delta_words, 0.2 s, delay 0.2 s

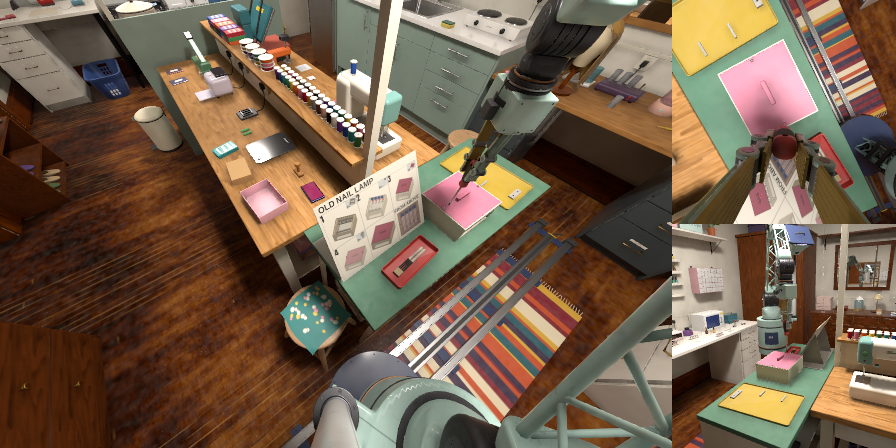R 409 476 511, 0 100 0, -1 0 -100, 31. Base. Camera 1565, 0 84 55, 100 0 0

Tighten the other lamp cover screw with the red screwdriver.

R left 1 up 3 ccw 38 close 31 B500500500
